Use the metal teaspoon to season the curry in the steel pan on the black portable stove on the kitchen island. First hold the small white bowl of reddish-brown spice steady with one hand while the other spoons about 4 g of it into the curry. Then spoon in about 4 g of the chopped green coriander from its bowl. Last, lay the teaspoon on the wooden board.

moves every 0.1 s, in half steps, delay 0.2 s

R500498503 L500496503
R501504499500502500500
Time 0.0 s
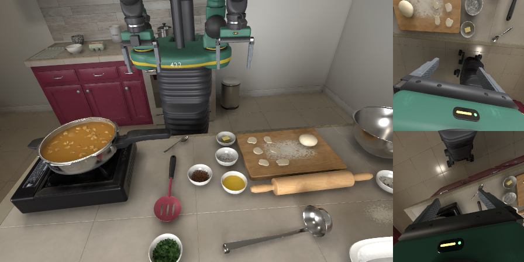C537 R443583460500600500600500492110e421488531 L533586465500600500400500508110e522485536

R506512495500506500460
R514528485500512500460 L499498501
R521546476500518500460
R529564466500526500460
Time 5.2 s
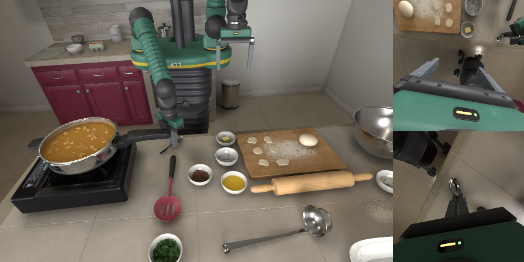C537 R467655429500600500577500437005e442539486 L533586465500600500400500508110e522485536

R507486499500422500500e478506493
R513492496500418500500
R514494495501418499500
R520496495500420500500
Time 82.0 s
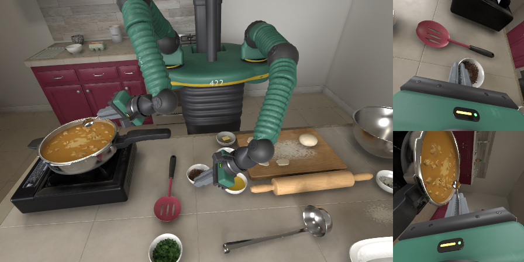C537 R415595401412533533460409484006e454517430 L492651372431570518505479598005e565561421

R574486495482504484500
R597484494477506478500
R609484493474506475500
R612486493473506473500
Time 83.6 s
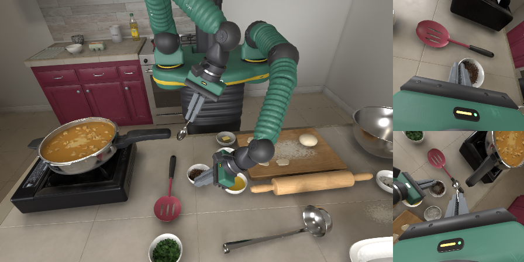C537 R491602395461592495415466541006e468500445 L493651372431570518505479598005e565561421

R549598504476504476500
R537590505483502481500e521530470
R520568504489500488500
R508546503
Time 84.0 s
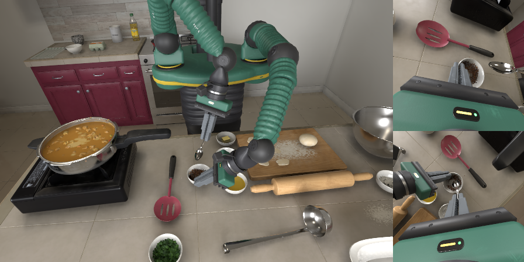C537 R502624395477595479413490549006e471503442 L493651372431570518505479598005e565561421

R500522503
hold
R497498503
hold
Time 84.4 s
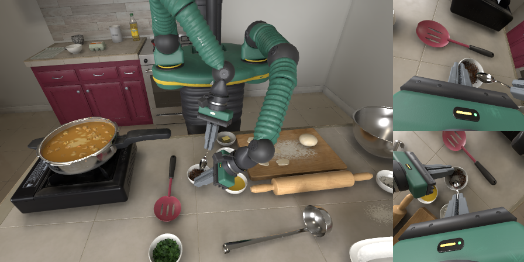C537 R504632395481595476413495549006e474507438 L493651372431570518505479598005e565561421

hold
hold
R499498501
hold
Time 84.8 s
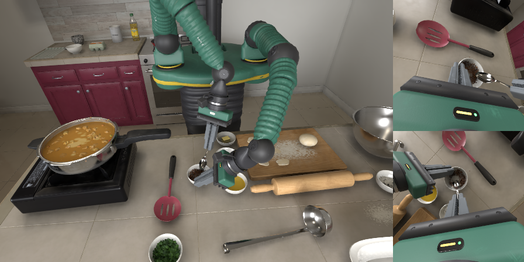C537 R504633395480595476413494549006e474507438 L493651372431570518505479598005e565561421

R499498501
hold
hold
hold
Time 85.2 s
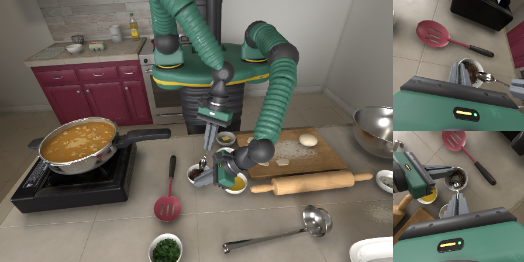C537 R504633395480595476413494549006e474507438 L493651372431570518505479598005e565561421

hold
hold
hold
hold
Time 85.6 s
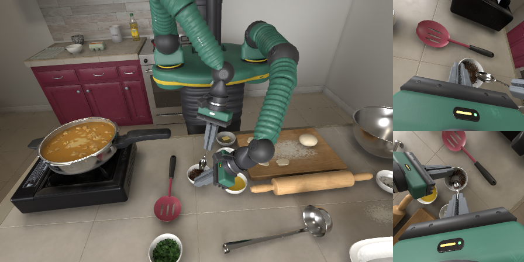C537 R504633395480595476413494549006e474508438 L493651372431570518505479598005e565561421

hold
Re489506491
Re475514482
Re466520477
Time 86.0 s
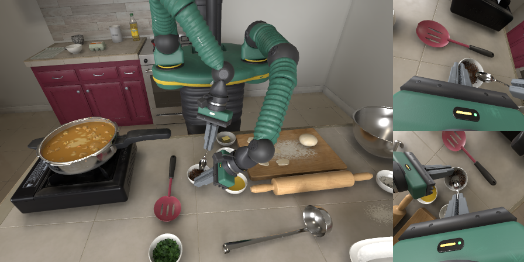C537 R504633395480595476413494549006e474508438 L493651372431570518505479598005e565561421

Re462524475
R500496500500504494500e461520481
R503496497499512484500
R506494495499524472500
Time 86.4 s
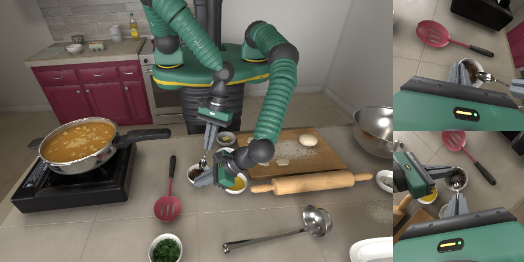C537 R504633395481595476413495549006e468511434 L493651372431570518505479598005e565561421

R509492492499536460500
R510492491499538457500
R507492493499532463500e454496509
R504502496500520476500
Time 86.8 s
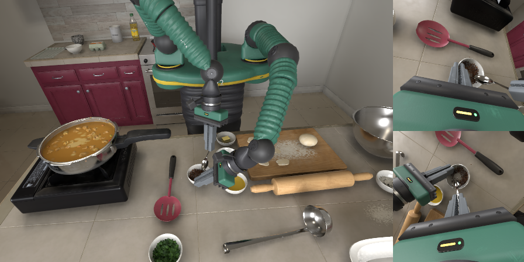C537 R506632393498597478426514566006e459510435 L493651372431570518505479598005e565561421

R501524499499508490500
R501534501
R503526503500500500500
R497520503496506498500
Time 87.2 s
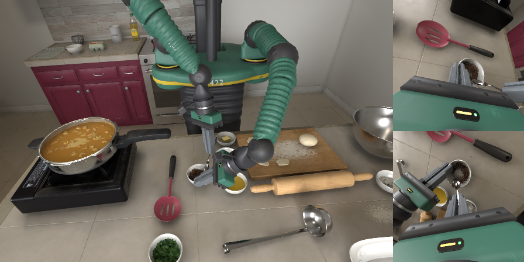C537 R506635392510597477438524575006e454510435 L492651372431570518505479598005e565561421

R487522509489512494500e516500499
R482520516483516493500e506502497
R482512516480516496500
R482508513479514500500
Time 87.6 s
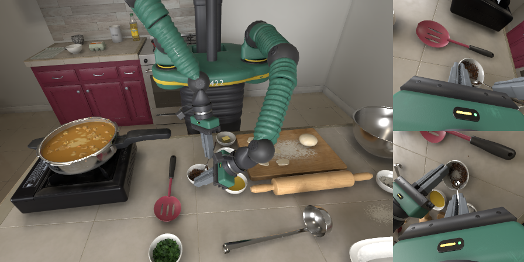C537 R505641393511595471443530577006e457512433 L492651372431570518505479598005e565561421

R484508509477510502500
R483508505478508506500
R483506502481504509500
R483504499484500509500
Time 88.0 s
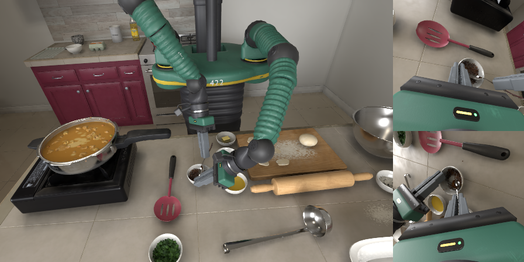C537 R501643395508589455450542576006e454515431 L492651372431570518505479598005e565561421

R485502498488500505500
R487498498491500505500
R489496499491500505500
R493496501492498510500
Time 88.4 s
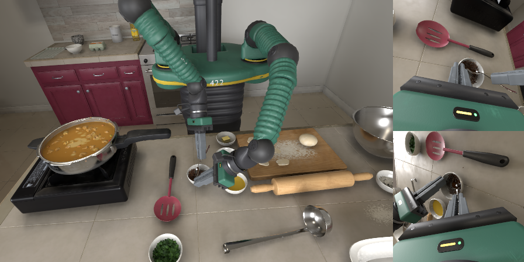C537 R497644395503584446448547571006e454520428 L492651372431570518505479598004e565561421

R496496501495496515500
R496498501496490525500
R498500504497484538500
R503504506497480551500
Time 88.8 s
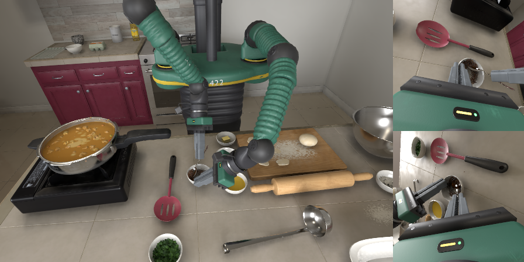C537 R496644394498582443444546568006e458521427 L492651372431570518505479598004e565561421

R505510506500480562500
R507512507499482568500e615552496
R510510508498486569500e610566500
R510504508494490559500
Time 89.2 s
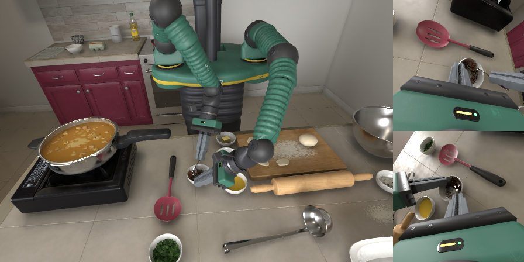C537 R496646395474575439420518557006e477524426 L492651372431570518505479598004e565561421

R510494505485496537500
R511486501481498517500
R513486499485500508500
R514488498487500506500
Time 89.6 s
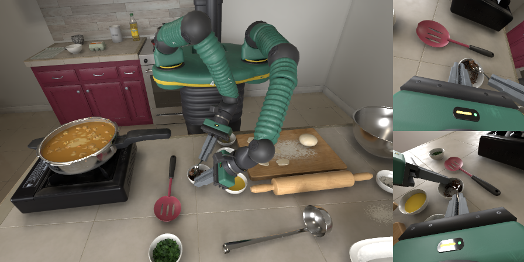C537 R498647396453557433415491552006e497537427 L493651372431570518505479598004e565561421

R516486497482500510500e531534507
R513484496481500512500e525538504
R507486499487500506500e513522502
R500490500494500503500
